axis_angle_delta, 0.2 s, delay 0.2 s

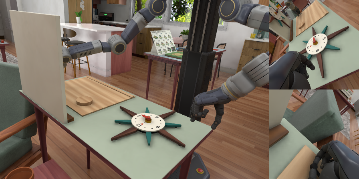R 546 -566 784, 0 -1 -100, 15 -99 1, 3, tips 18 33 106, 18 58 108, 6 44 68, -10 40 60, -21 39 55. L 431 301 898, 0 0 -100, -13 99 0, 35, tips 15 -12 124, 15 -81 126, 7 -44 75, -10 -40 66, -22 -39 60. Base. Camera 1006 496 1217, -70 -62 -37, -68 73 6

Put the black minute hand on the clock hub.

right position: 0.0 0.0 0.3; gripper: 0.0; thumb: 0.0 0.3 -0.2; index: 0.1 -0.5 -0.2; middle: 0.0 0.0 -0.4; ring: 0.0 0.1 -0.3; little: 0.0 0.1 -0.2
left position: 0.0 0.0 0.0; gripper: 3.5; thumb: 0.0 0.0 0.0; index: 0.1 0.1 0.0; middle: 0.0 0.0 0.0; ring: 0.0 0.0 -0.1; little: 0.0 0.0 0.0
